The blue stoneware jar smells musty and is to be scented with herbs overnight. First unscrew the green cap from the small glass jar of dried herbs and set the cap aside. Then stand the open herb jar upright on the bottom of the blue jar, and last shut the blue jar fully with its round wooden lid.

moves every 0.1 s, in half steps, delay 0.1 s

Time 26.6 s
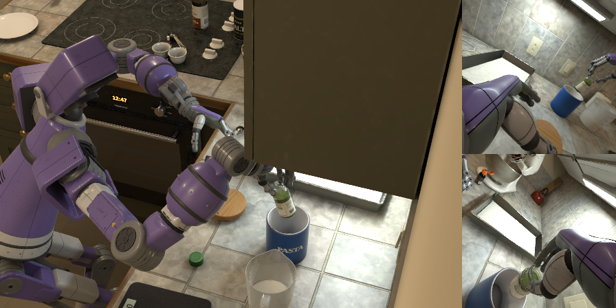C542 R527786536530595496559485579026t515526624i521568626m503566625r487562621e446785489 L484809607508542410400500492080t515501625i521406626m504406625r487405622e409798707

L470472592500482500500
L478480566500488500500
L486488542500492502500
L494494522
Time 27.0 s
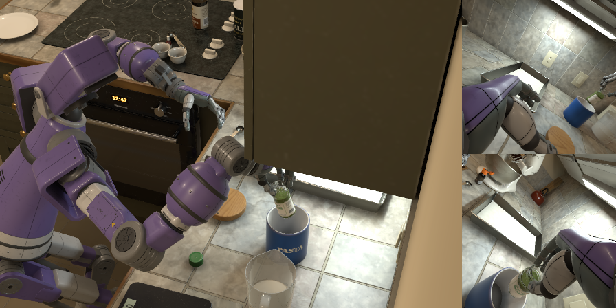C542 R527786536531595496559485579026t515526624i521568626m503566625r487561621e446785489 L479804622517542411402500481080t515501625i521406626m504406625r487405622e396795715

hold
hold
hold
R498514498500500504500
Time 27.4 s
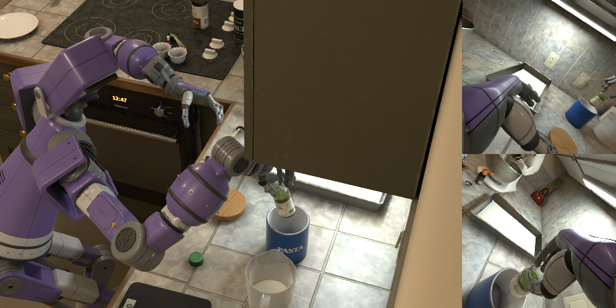C542 R527786536531595495559485579026t515526624i521568626m503566625r487561621e446785489 L479804623517542411402500481080t515501625i521406626m504406625r487405622e395795715

R500534498502500510500
R512558496504500522500
R526580494506500534500
R534596494506500538500
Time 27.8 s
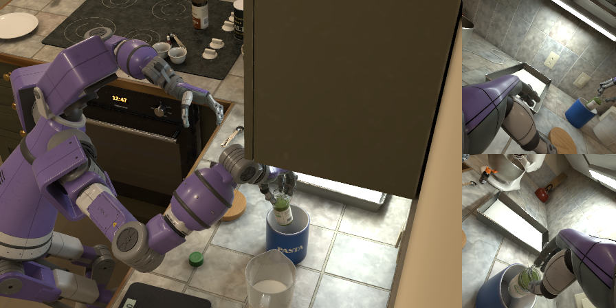C542 R528797535516599498561492579026t515526624i521568626m503566625r487562621e448786490 L479804623517542411402500481080t515501625i521406626m504406625r487405622e395795715

R532600494504500534500
R518586496502500520500e516506512
R506572498e498510498
R500548500e490508494
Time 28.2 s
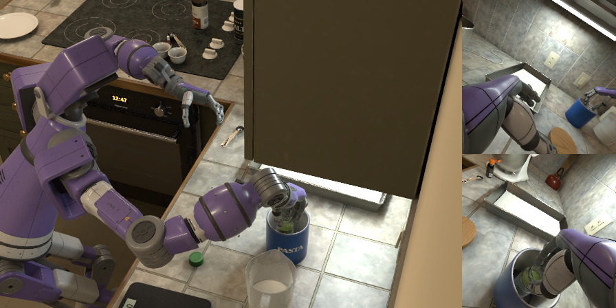C542 R532816534499600500562501579026t515526624i521568626m503566625r487561621e452787493 L479804623517542411402500481080t515501625i521406626m504406625r487405622e395795715

R500528500
R500510500
hold
hold
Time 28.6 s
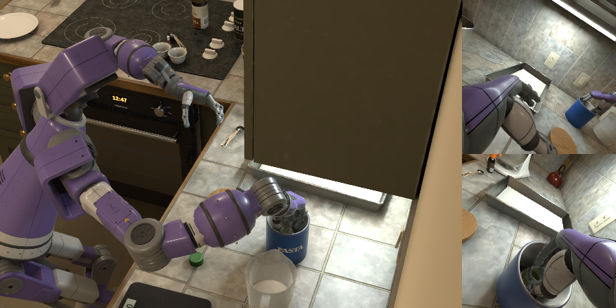C542 R532820534500600500562500579026t515526624i521568626m503566625r487561621e451788492 L479804623517542411402500481080t515501625i521406626m504406625r487405622e395795715

hold
Rt500508498i500495498m500497499
Rt501500500i500499500m500499500
Rt500499500i500501500m500501500r500501500
Rt500499500i500502500m500502500r500502500
Rt500499500i500502500m500503500r500503500
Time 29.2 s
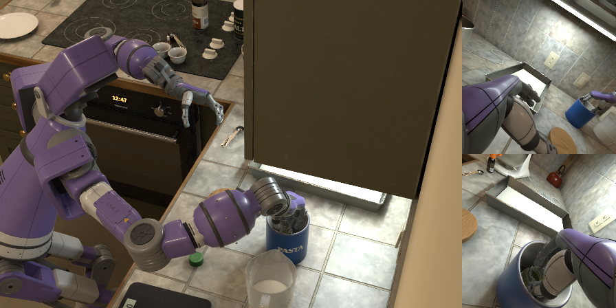C542 R532820534500600500562500579029t515524625i521569626m503567625r487562621e451788492 L479804623517542411402499481080t515501625i521406626m504406625r487405622e395795715

Rt500498500i500503500m500503500r500504500
Rt500497500m500503500
Rr500502500
hold
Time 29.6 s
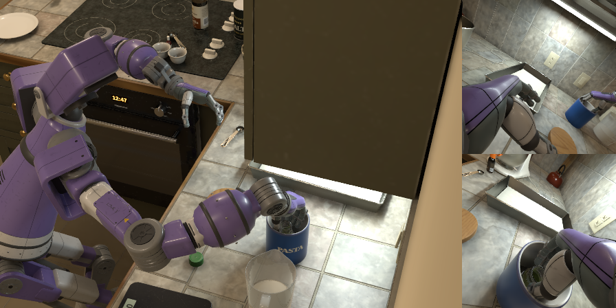C542 R532820534500600500562500579034t515522625i521573626m503571625r487566621e451788492 L479804623517542411402499481080t515501625i521406626m504406625r487405622e395795715

Rt500498500
R500492500
R500474500t500497500
R496448502
R492422506t500499500r500502500
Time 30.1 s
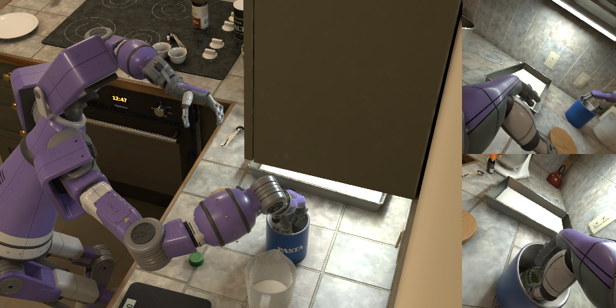C542 R532816534500600500562500579037t515520624i521573626m503571625r487567621e452787493 L479804623517542411402499481080t515501625i521406626m504406625r487405622e395795715

R474432526500494498500t500501500r500505500
R446470556498486498500i500499500m501500500r500505500
R424508576496474494500t500502500
R416526584494460490500t500501500
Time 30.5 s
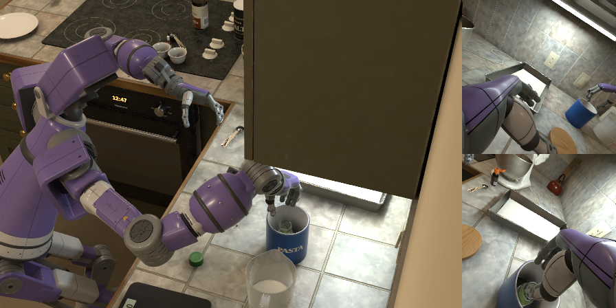C542 R524806542502600499556500583036t515521624i521572626m504571625r487571621e450786491 L479804623517542411402499481080t515501625i521406626m504406625r487405622e395795715

R414532586494448488500
R414534584494442486500
R416536582496440484500
R416538580500440484500
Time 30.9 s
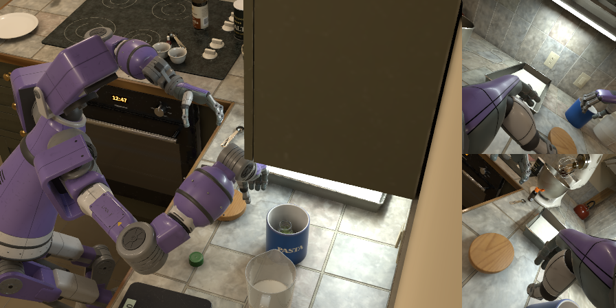C542 R507813559513599496523501597035t515521624i521572626m504571625r487572621e447788489 L479804623517542411402499481080t515501625i521406626m504406625r487405622e395795715

R426550568500444486500
R448570548502450488500
R472574526502462490500
R490558510502478494500
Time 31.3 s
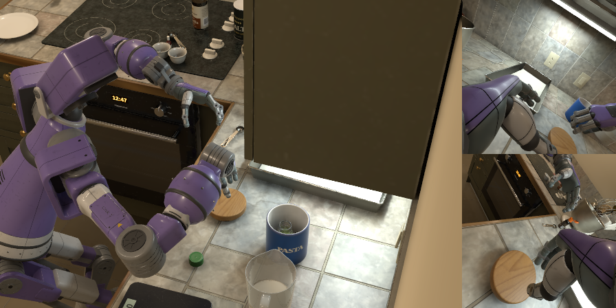C542 R494824572524597503485501599035t515521624i521572626m504571625r487572621e447790489 L479804623517542411402499481080t515501625i521406626m504406625r487405622e395795715

R496536502502488498500
hold
hold
R502500500
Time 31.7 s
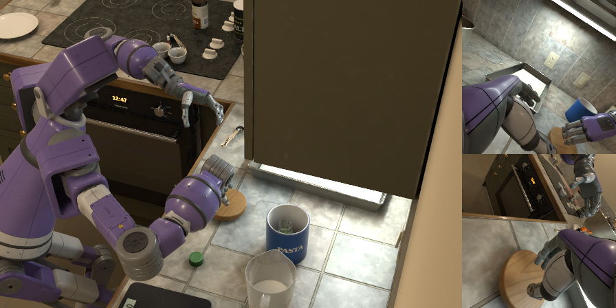C542 R493831573525597506477500597035t515521624i521572626m504571625r487572621e446791488 L479804623517542411402500481080t515501625i521406626m504406625r487405622e395795715

hold
Rt500498500i500503500m500501500
Rt500485501i500518499m500511500r500504501
Rt497466498i500538493m500529498r500516501
Rt498454488i500545486m500545490r500537495
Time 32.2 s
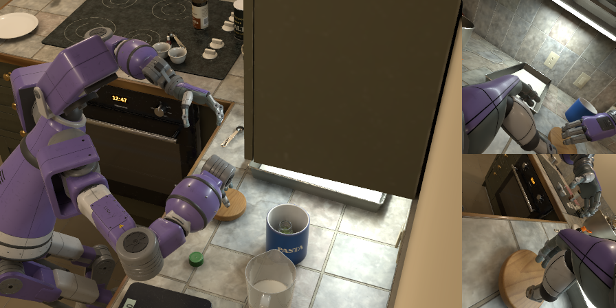C542 R493831573525597506477500597068t514505626i521592624m504585626r487578622e446791488 L479804623517542411402499481080t515501625i521406626m504406625r487405622e395795715

Rt499462484i500537483m500541486r500546487
Rt500476484i500521487m500529485r500539483
Rt502489490i500509494
Rr500509493
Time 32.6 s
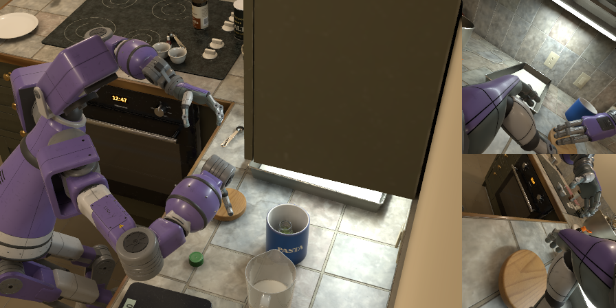C542 R493831573525597506477500597096t513465608i521629607m504629609r487628607e446791488 L479804623517542411402499481080t515501625i521406626m504406625r487405622e395795715

hold
R500508500t501504504i500495504m500496504r500496504
R498520500
R498534500t500503504i500495504m500495504
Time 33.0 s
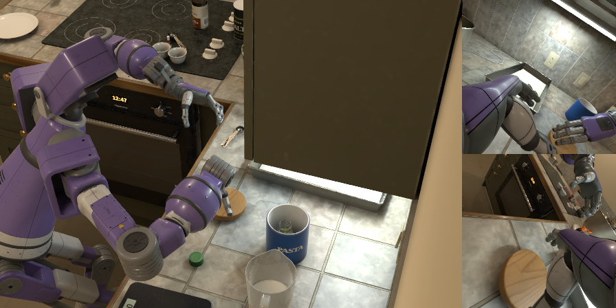C542 R493832573525597506477500597096t515467609i521626610m504627611r487627608e446791488 L479804623517542411402499481080t515501625i521406626m504406625r487405622e395795715

R498544500500502500500i500501500m500499500r500498502
R500542500t500506503i500497502m500497501
R500534498t500501500i500499501m500499501
R500522500t500504502i500496502m500499501
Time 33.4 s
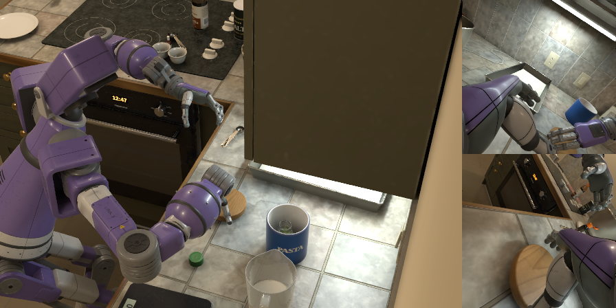C542 R493841573525597506478500598096t515471612i521623612m504624613r487625610e446793488 L479804623517542411402499481080t515501625i521406626m504406625r487405622e395795715

R500510500t500512507i500492504m500496502
Rt500499500i500500501m500500501
Rt500504502i500497502m500498501
Rt500492495i500505497m500503499
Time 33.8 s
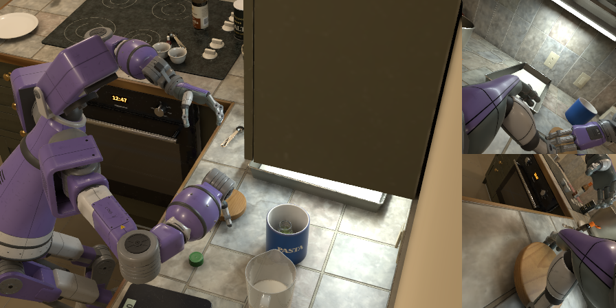C542 R493842573525597506478500598096t515475615i521620615m504622614r487625610e446793488 L479804623517542411402500481080t515501625i521406626m504406625r487405622e395795715

Rt505499502i503506498m500494506r499494506
Rt506509507i503508496r499487507
Rt500518509i503506497m500494506r500486507
Rt494524507i502507495m500491505r501484506
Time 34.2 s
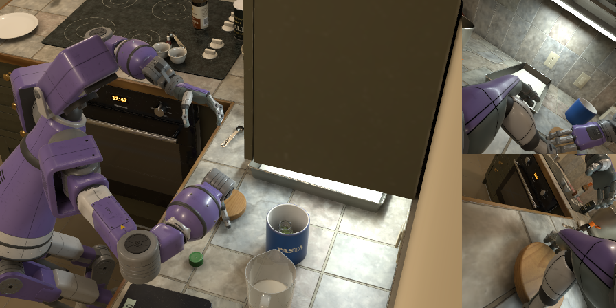C542 R493842573525597506478500598096t519482621i524628611m504617620r487613617e446793488 L479804623517542411402499481080t515501625i521406626m504406625r487405622e395795715

Rt493531506i501505497m500489505r501487505
Rt489536503i500504497m500488504r501485504
Rt496536504i500503498m500486504
Rt501533504m500484504r502482504
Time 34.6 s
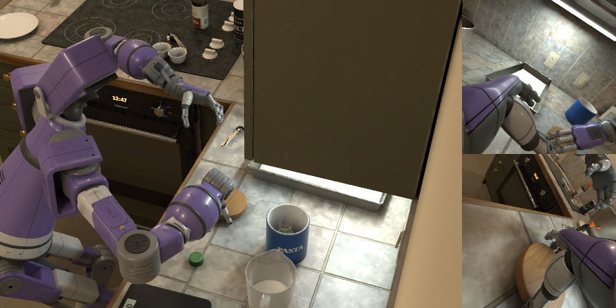C542 R493842572525597506478500598096t512493623i525634607m503616623r485614618e446793488 L479804623517542411402499481080t515501625i521406626m504406625r487405622e395795715

Rt507531504
Rt504530503
Rt499529503
hold
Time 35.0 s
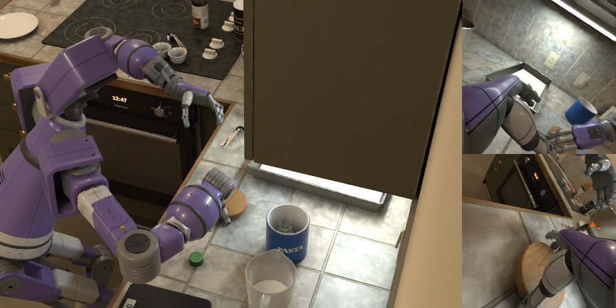C542 R493842572525597506478500598096t519495624i525635606m503617623r485614618e446793488 L479804623517542411402499481080t515501625i521406626m504406625r487405622e395795715

hold
R498486500
R500466500500502500500
R504434498500508498500
R508412492502512496500
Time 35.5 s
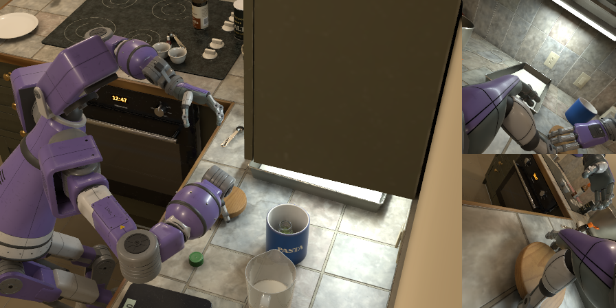C542 R493837572525597505479500598096t519495624i525635606m502617623r485614618e446792488 L479804623517542411402499481080t515501625i521406626m504406625r487405622e395795715

R520400478502520496500
R536404462500526494500
R552420446500528494500
R564438434500528494500
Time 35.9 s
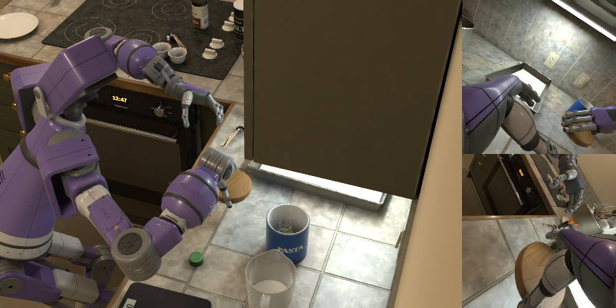C542 R499817567530595502494500600096t520495624i525635606m502617623r485614618e444790487 L479804623517542411402500481080t515501625i521406626m504406625r487405622e395795715

R574454424500530494500
R576468422498530494500
R580474418498530492500
R578478420498528492500
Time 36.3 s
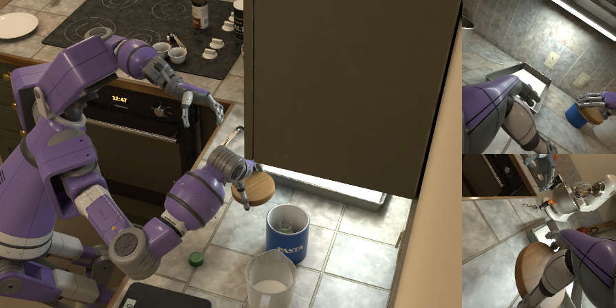C542 R515808550533594495516500599096t520495624i525635606m502617623r485614618e444789487 L479804623517542411402499481080t515501625i521406626m504406625r487405622e395795715

R572480426498522494500
R566482434498516496500
R548494452498510496500
R530502470e506494504
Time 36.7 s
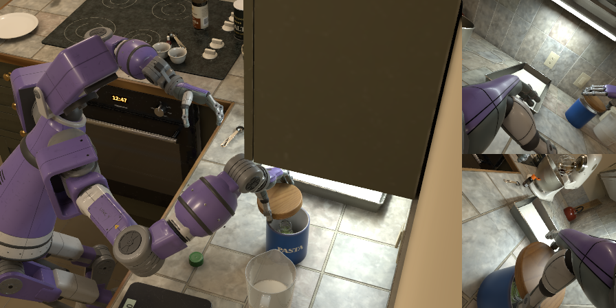C542 R529804535535593490530499595096t520495624i525635606m502617623r485614618e448788489 L479804623517542411402499481080t515501625i521406626m504406625r487405622e395795715

R512504488
R504502496
hold
hold
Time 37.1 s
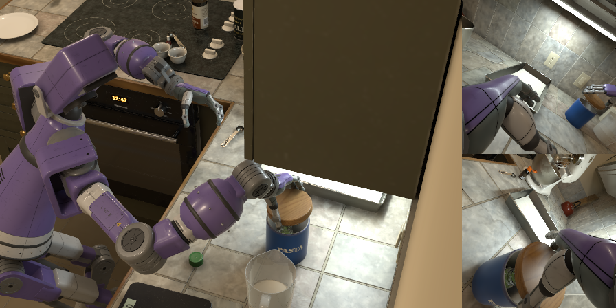C542 R532805533535593489531500595096t520495624i525635606m502617623r485614618e448788489 L479804623517542411402499481080t515501625i521406626m504406625r487405622e395794715

R498504502500500502500
R498510504500500506500
R498518502
R500522500
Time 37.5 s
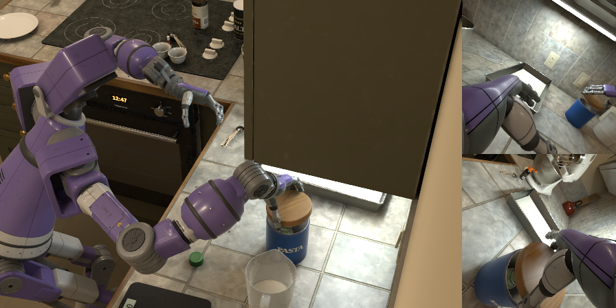C542 R532807533533594489531501595096t520495624i525635606m502617623r485614618e448788490 L479804623517542411402499481080t515501625i521406626m504406625r487405622e395794715

R500520500
R500518500
R500516500
R500516500
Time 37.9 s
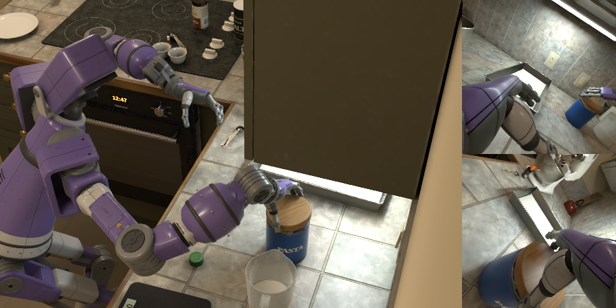C542 R532811533533594489531501595096t520495624i525635606m502617623r485614618e447789489 L479804623517542411402499481080t515501625i521406626m504406625r487405622e395794715

R496510502
R494506502
R494502502500500502500
R494502502500500504500
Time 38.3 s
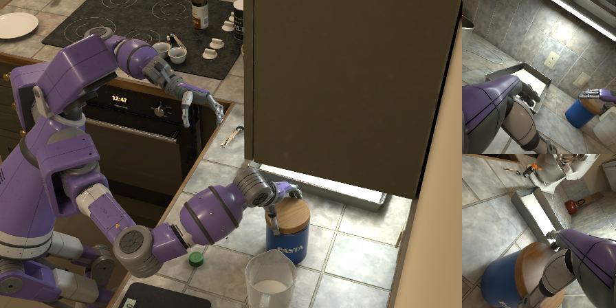C542 R531812533533594489531501595096t519495624i525635606m502617623r484614618e446789488 L479804623517542411402499481080t515501625i521406626m504406625r487405622e395794715

R496502504502500506500
R498504502504500510500
R500506500504500512500
R502508500504500512500
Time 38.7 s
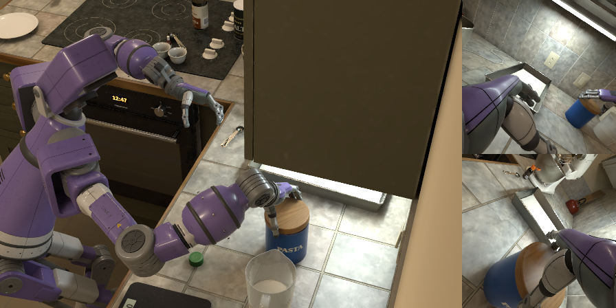C542 R530813533527596491531501595096t519495624i525635606m502617623r484614618e448789490 L479804623517542411402499481080t515501625i521406626m504406625r487405622e395794715

R502510500502500510500
R502512500502498508500
R502518500
R504524500 L502500500
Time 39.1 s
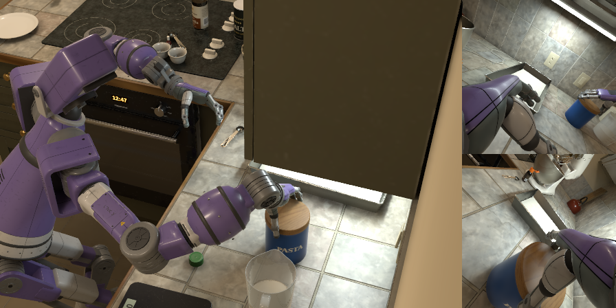C542 R531814533522597493531500595096t519495624i525635606m502617623r484614618e450789491 L479804623517542411402500481080t515501625i521406626m504406625r487405622e395794715

R502530500498500502500
R504534500
R504534498
R504534498
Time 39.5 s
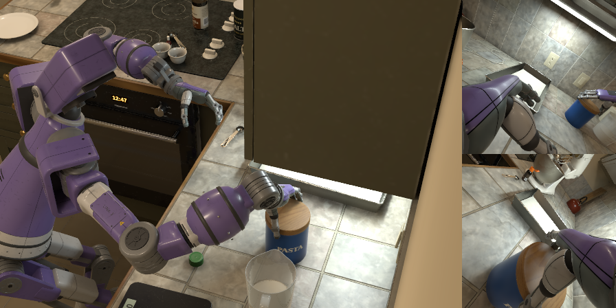C542 R531814533523597492532500595096t517495624i525635606m502617623r483614617e450789491 L479804623517542411402500481080t515501625i521406626m504406625r487405622e395794715

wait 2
R504520498t500514502m501491502r502491503
R504506498t501500500m500499500r500500501
R504504498t500499499i500501499m500501499r500501500
R502502498t501498499i500502498m500501499r500501499
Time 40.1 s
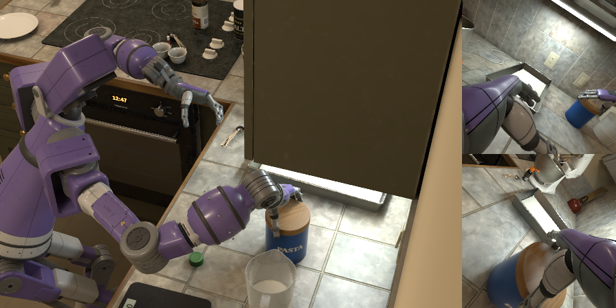C542 R531814533522597492531501595096t519493624i525635606m502618622r483615617e450789491 L479804623517542411402499481080t515501625i521406626m504406625r487405622e395794715

R500484500t499498499i500503497m500502499r500502498
R498462500t501497499i500503497m500502499r500502498
R484434504t494486493i498500498m501509491r502509493
R464418508500500498500t496479488i497498499m501512487r503510492
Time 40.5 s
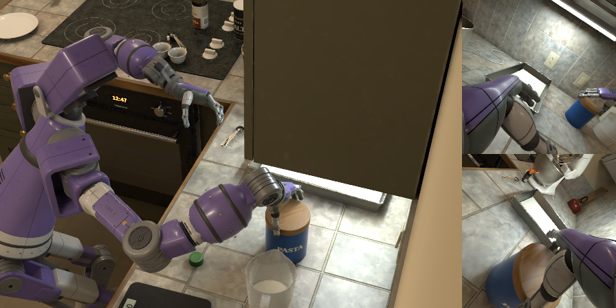C542 R531809533522597492531501595096t519490622i525639603m502621620r483618615e452788492 L479804623517542411402500481080t515501625i521406626m504406625r487405622e395794715

R428428512502500494500t498480488i497495502m502509489r503509493
R396454514502500492500t500487491i498495503r502507494
R384474516502498490500t500493494i499495503
R392480518502498490500m500499500
